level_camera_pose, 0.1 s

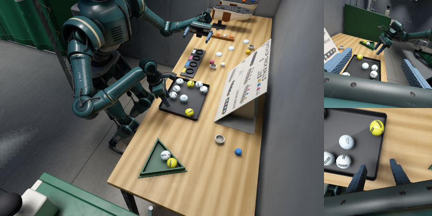R 26 697 672, 41 91 -6, -1 -6 -100, 51. L 176 545 977, -38 7 -92, -93 -3 37, 110. Base. Camera 794, 0 75 67, 100 0 0
R506674418541591494499494400051 L544636494462507408407497537110 B500500500

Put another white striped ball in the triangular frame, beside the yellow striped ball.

R507674427540592496515489402051
